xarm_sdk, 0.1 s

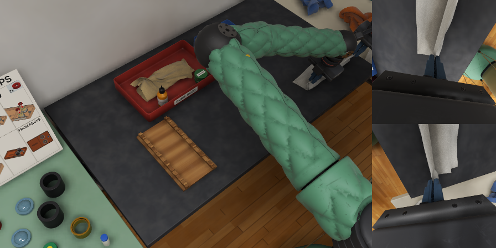R 551 -514 59, 22 1 -98, 98 1 22, 3. L 565 -278 56, 23 0 -97, -97 0 -23, 3. Base. Camera 106 683 1091, 46 -37 -81, -62 -78 0
right.set_servo_cartesian([550.9, -514.1, 59.1, 167.3, -0.4, 90.4])
right.set_gripper_position(20)
left.set_servo_cartesian([565.1, -278.3, 56.0, -166.8, -0.3, -90.1])
left.set_gripper_position(21)
base.move(0.0, 0.0, 0.0)

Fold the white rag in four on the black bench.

right.set_servo_cartesian([542.3, -515.4, 48.2, 165.9, 0.1, 90.4])
right.set_gripper_position(25)
left.set_servo_cartesian([557.7, -278.3, 46.5, -165.5, 0.0, -89.6])
left.set_gripper_position(25)
